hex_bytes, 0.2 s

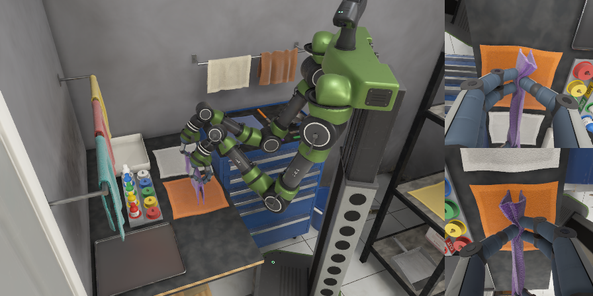R -143 922 1243, 0 100 1, 93 0 37, 0, tips 0 -9 142, 12 9 144, -12 9 144. L -86 923 1067, 0 100 0, -95 0 -32, 1, tips 0 9 142, 12 -9 144, -12 -9 144. Base. Camera 1104, 0 58 82, 100 0 0

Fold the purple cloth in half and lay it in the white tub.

8188038078007F8800FFF8008008008008008008008008007E87FE803801808800FFF8008008008008008008008008008037FA7FF
